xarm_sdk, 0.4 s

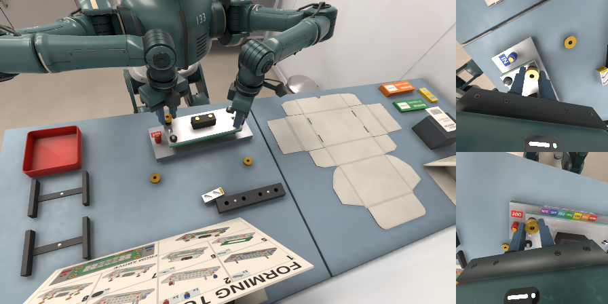R 343 -127 939, -1 1 -100, -30 95 1, 26. L 420 64 940, 0 1 -100, 72 -69 0, 26. Base. Camera 769 -238 1440, -43 36 -83, 45 88 16
right.set_servo_cartesian([342.9, -127.3, 939.1, 179.2, -0.3, -162.6])
right.set_gripper_position(202)
left.set_servo_cartesian([420.3, 63.8, 939.6, -179.7, -0.3, 46.2])
left.set_gripper_position(205)
base.move(0.0, 0.0, 0.0)

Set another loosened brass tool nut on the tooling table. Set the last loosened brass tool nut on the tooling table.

right.set_servo_cartesian([342.8, -126.0, 939.1, 179.2, 1.1, -107.2])
right.set_gripper_position(117)
left.set_servo_cartesian([420.4, 63.6, 939.6, -180.1, -0.4, 100.9])
left.set_gripper_position(113)
